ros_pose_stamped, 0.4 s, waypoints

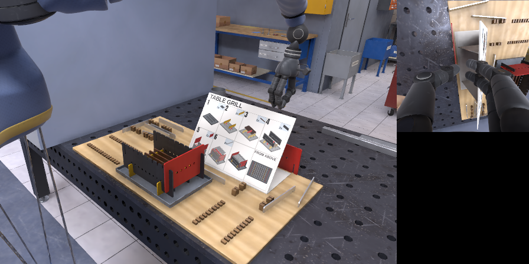R 798 -675 304, -13 8 -99, -88 46 15, 12, tips 0 -18 177, 15 16 178, -15 16 178. Base. Camera -388 -811 725, 83 34 -44, 39 -92 2
pose: {position: {x: 0.7977, y: -0.6749, z: 0.3040}, orientation: {x: 0.516, y: -0.853, z: -0.068, w: 0.036}}
gripper: {position: 0.0119}
thumb: {thumb_x: 0.0000, thumb_y: -0.0182, thumb_z: 0.1765}
index: {index_x: 0.0152, index_y: 0.0159, index_z: 0.1778}
middle: {middle_x: -0.0152, middle_y: 0.0165, middle_z: 0.1782}
base: {forward: 0.0000, left: 0.0000, turn_left: 0.000}

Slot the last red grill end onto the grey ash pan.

pose: {position: {x: 0.8230, y: -0.6977, z: 0.2244}, orientation: {x: 0.570, y: -0.819, z: -0.058, w: 0.041}}
gripper: {position: 0.0123}
thumb: {thumb_x: 0.0000, thumb_y: -0.0185, thumb_z: 0.1764}
index: {index_x: 0.0152, index_y: 0.0154, index_z: 0.1778}
middle: {middle_x: -0.0152, middle_y: 0.0166, middle_z: 0.1782}
